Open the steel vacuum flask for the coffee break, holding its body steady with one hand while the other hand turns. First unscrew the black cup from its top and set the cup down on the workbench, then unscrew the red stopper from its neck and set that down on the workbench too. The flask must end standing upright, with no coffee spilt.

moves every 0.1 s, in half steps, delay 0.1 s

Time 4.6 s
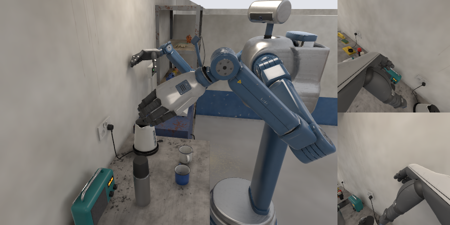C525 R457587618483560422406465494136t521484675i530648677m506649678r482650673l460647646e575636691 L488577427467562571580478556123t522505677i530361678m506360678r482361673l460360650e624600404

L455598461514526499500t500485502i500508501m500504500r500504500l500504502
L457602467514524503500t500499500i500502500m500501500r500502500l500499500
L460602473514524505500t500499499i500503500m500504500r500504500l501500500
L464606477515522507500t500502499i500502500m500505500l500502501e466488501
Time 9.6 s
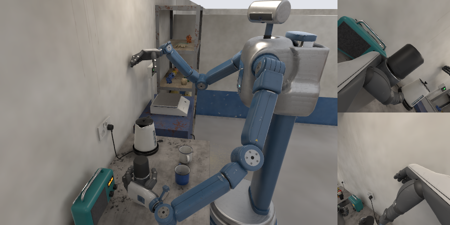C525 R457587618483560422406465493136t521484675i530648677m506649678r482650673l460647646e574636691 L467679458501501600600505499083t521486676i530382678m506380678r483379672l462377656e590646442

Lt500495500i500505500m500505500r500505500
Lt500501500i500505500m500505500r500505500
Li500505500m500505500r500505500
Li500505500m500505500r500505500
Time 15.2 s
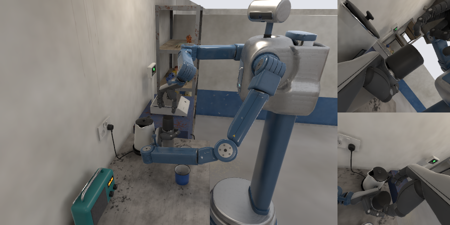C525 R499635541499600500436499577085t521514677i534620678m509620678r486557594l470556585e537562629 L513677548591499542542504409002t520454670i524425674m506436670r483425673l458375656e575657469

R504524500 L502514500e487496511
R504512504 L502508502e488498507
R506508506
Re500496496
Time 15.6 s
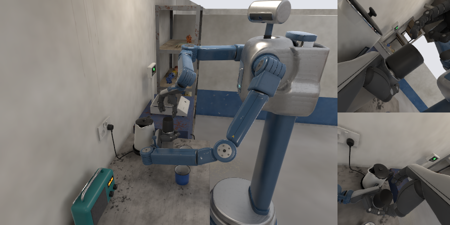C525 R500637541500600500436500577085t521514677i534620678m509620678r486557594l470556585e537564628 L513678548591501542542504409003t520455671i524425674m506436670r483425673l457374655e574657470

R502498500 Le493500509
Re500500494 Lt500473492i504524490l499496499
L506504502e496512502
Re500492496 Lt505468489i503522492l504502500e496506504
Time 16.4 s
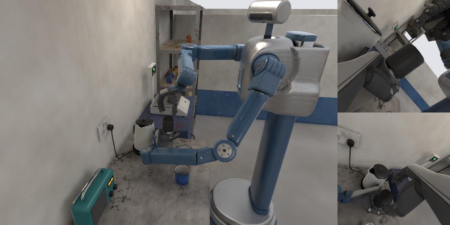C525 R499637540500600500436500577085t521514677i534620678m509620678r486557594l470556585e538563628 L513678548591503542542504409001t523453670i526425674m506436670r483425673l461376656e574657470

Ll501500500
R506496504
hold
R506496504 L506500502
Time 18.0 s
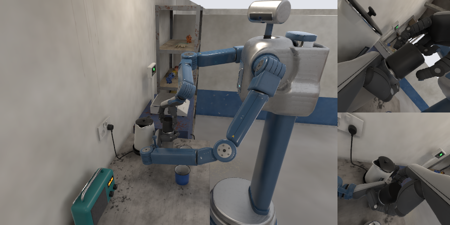C525 R500657539500600500436500577071t522520677i534612678m509612678r486557594l470556585e538578626 L513679548591502542542504409000t523453670i529426673m506436670r483426672l462375655e574657470

R504506502t500511500i500489500m500490500
Rt500510500i500501500m500501500
Rt501519497i499491499m500492498r500500498l500500498
Rt503540490i498480496m499481494r500500496l500500496
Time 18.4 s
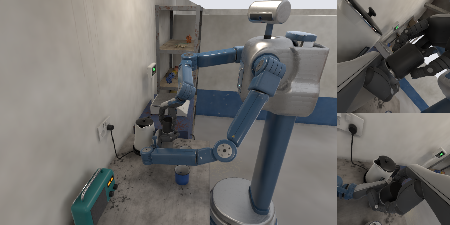C525 R500657539500600500436500576065t521525677i534610678m509611678r486557594l470556584e538579626 L513679548591502542542504409000t523453670i529426673m506436670r483426672l463375655e574657470

Rt505555481i497469493m499470490r500500496l501500496
Rr500500496l501501496
Rt506557480i497467492m499469490r500500496l501501496
Rr500500496
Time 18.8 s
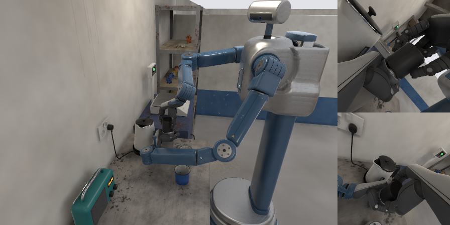C525 R500657539500600500436500576062t521526677i534609678m508609678r486557587l470557578e538579626 L513679548591502541541504409000t523453670i529426673m506436670r483426672l463375655e574657470

Rr500501496l500501497 Lt500471491l504500500
Rt506557479r500501496l500501497
hold
Rm500470490r499501497l500501497 Lt503471490l497501501
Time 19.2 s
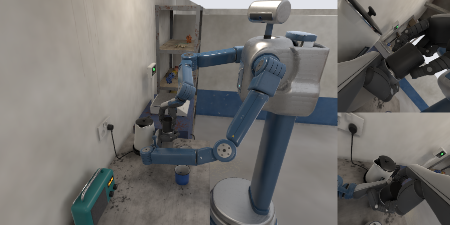C525 R500657539500600500435500576062t521525677i534608678m508608678r486558583l470558575e538579626 L513678548591502541541504409000t523453670i529426673m506436670r483425673l464375655e574657470

R502498502
Rr499502498l500501498 Lt502471490r500507497l500502501
R502498502500492500500e500512506 Lt501472491l503501500
R504498502500474500500e500524524
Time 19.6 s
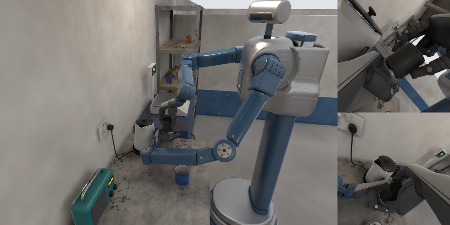C525 R500657539500600500434500575062t522525677i534609678m509608678r486559581l469559573e538579626 L513679548591502541541504409000t523453670i529426673m506436670r483430671l461375656e574657470

R504498502500458500500r500502499e499528542 Lr500501500l504500500
R504498502498446500500e500528554
R504498502498438500500t497558479m500473491r500502499e501530566 Lr500499501l504499500
R502498500498430500500t491558479i498467492e503534574 Lt502471490r500499500l499501500
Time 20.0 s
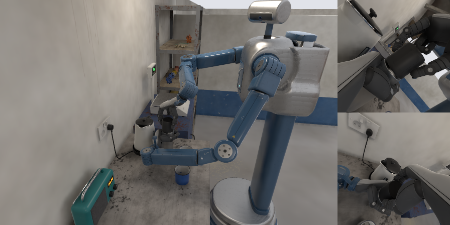C525 R500657540501600501414500551059t538525676i532609678m507603677r486561580l469559572e538584636 L512678548590501544544505410000t523453670i529426673m506436670r483430671l463374655e575657469

R504498498498424502500t485558479m501477492e506538584
R504496496496416500500t480558479i500466492m502479492 Ll502501500
R504496498496414500500t477557479 Lt500471490r500501499l504499499
R504496498496416500500t477557479i501466492
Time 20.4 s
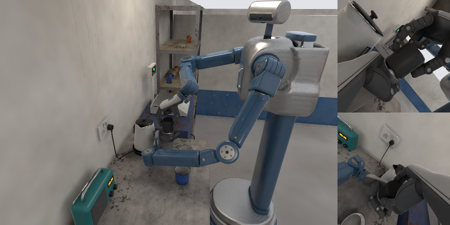C525 R500657539501600501400501503061t529525676i532609678m507606678r486561580l469559572e539588651 L513679548589502546546505411000t524453670i529426673m506436670r483430670l462376656e576658468

R502498504498426502500i499467492m501473491 Lt500471491r500502499l504498499
R501496508496438500500t501556480i497469492m500469489 L504500500500506498500
R501496508496456500500t508556481
R500496506496478500500 L504498498
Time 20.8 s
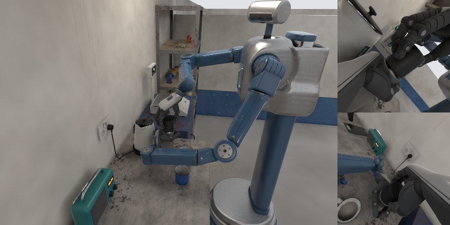C525 R500657539500600501409500458061t511526675i535607678m510609678r486561580l469559572e540586663 L513679548591502542542503409000t524453670i529426673m506436670r483432669l463375655e574657470

Rt511556481
Lt499471490l505499499
Rt512556481 L504498500
R500496504500498500500t508544488i496478495m498476492
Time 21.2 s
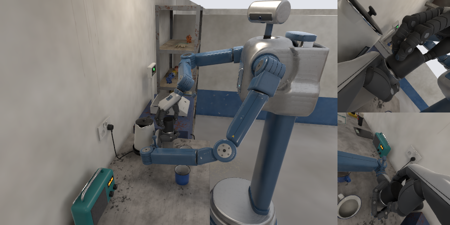C525 R500657539500600500410500457061t513526675i536607678m510609678r486561580l469559572e541586665 L513679548591502541541504409000t523453670i529426673m506436670r483432669l463375655e574657470

R502496506500482500500t502515498i499492499m499491498e501488512
R502496504500464500500t499500500i501500500m500500501
R502498504498446502500i501500500m501501500
R504498504498434500500t507508500i498498499m499498499r500496514l501496512e502464530 Lt500471491l506499499
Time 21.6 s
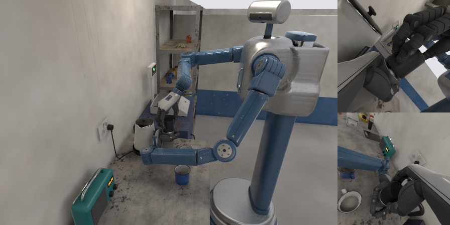C525 R500657539500600501422501438065t514523676i536608678m510610679r486561580l469559572e541583669 L513679548591502542541504409000t523453670i529426673m506436670r483432669l463375655e574657470

R502498504498432500500t508518499i497493499m499493498r500496512l501497511
R500496504498438498500t508533494i497484497m499485496r500498506l501499505
R502496502498444498500t505551485i497473494m499476493r500501496l501501497
R502496500496446498500t505561478i496466492m499471490r500500496e500502498
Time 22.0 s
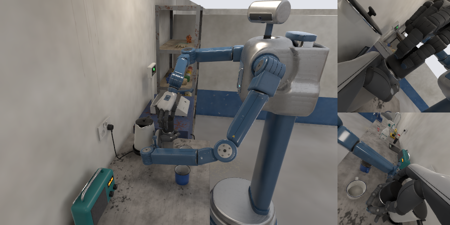C525 R500657540500600501456501410062t519526676i534609678m509609678r486558589l470556580e541576672 L513679548591502542542504409001t523453670i529426673m506436670r483432669l464375655e574657470

R504496500496446498500t505559480i496467493m499472491r500501496l501501497
R504496502498446498500t506556481i497469493m499473491r500501496l500501497
R504496502498446498500t505552484i497473495m500476493r500501496l500501497e499530480 Ll506498499
R504498500498446500500t505545487i498477495m500479494r499501496l500501497
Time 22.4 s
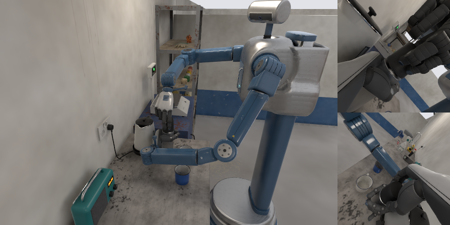C525 R500657540500600501498501400061t516526676i535609678m509609678r486559583l470558576e541579670 L513679548591502542542504409000t523453670i529426673m506436670r483432669l465374655e574657469

R502498500498440500500t504538491i498481497m500483496r499501496l500501497 Lt503470490l497501501
R502498500498434498500t503530494i498484498m500486497r500501496l500501497
R502498500500428498500t502522496i498488498m500490497r500501497l500501497e495536428
R504498500500420498500t501518498i499490499m500492498r500502498l500501498 Lt500471491r500502500l504501500
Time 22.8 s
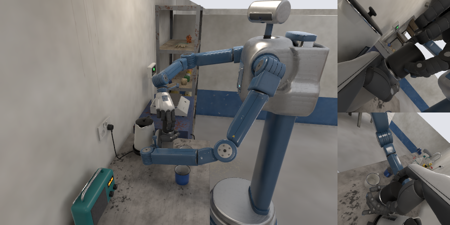C525 R500657540499600500537500407062t516526676i535609679m509610679r486560579l469559572e540586660 L513679548591502542542504409000t524453670i529426673m506436670r483432669l461374655e574657469

R504498500500412498500t501520497i499489498m500491497e489510382
R506498500502404498500t502528495i498485498m500487497r499501500l500500501 Lr500501500l505501500
R506498500502402500500t501525496i498487498m500489497 Lt504470490r500497501l499501501
R506498500504412500500t500508499i499496499m500496499r500499500l501500500e504484361
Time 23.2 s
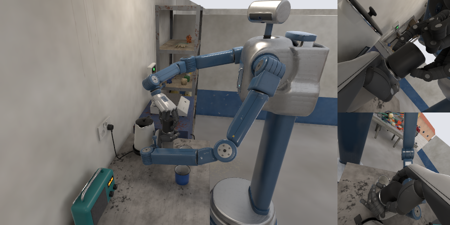C525 R500657539499600498586500448062t516525677i535608678m509609678r485561579l468560572e539587638 L513679548591502542542504409000t524453670i529426673m506436670r483431670l462373655e574657469

R506496502504430500500t500499500i500501500m500501500r501500500l500500499 Lt501471490r500499500l505501500
R504494502504456500500 Lr500503499
R504490504504480500500t499500500i500502500m500502500
R504488506504496500500t499500500m500502500
